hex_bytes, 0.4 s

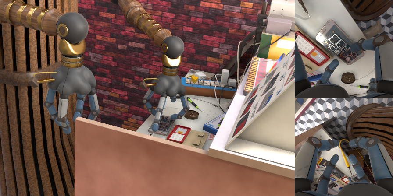R -174 564 1028, 0 100 0, 21 0 98, 50, tips 0 -35 179, 35 0 178, 0 34 179, -34 0 179. L 125 707 1384, -1 100 -3, -96 0 29, 50, tips 0 35 165, 146 0 157, 0 -35 164, -146 0 157. Base. Camera 739, 3 41 91, 100 -8 0

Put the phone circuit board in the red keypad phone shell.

800800800800800800BF78008008008008008008008008008008008007F47EB86C800800800BE8800800800800800800800800800800800800800800800
